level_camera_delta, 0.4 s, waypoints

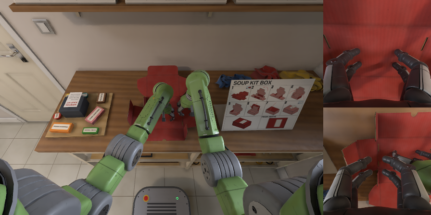R 134 627 415, -2 99 11, -100 -2 -2, 23, tips 18 -19 147, 18 20 147, -18 20 147, -18 -20 147. L 9 730 439, 1 100 6, -100 1 -1, 79, tips 18 47 147, 18 -47 147, -18 -47 147, -18 48 147. Base. Head 0 55. Camera 748, 0 82 57, 100 0 0

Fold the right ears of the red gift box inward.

R502501444488500500501t500500500i500500500m500500500r500501500 L500515498501500500506t500497500i500492501m500499500r500501500 B500500500
